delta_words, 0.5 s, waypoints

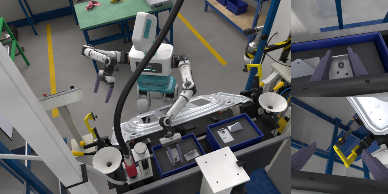R -418 1143 1106, -41 84 -36, 66 0 -75, 128. L 67 1355 702, 23 69 -68, -95 0 -32, 43. Base. Camera 1492, -7 73 68, 100 10 0

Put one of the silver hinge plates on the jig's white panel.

L left 2 up 55 away 16 close 10 B500500500
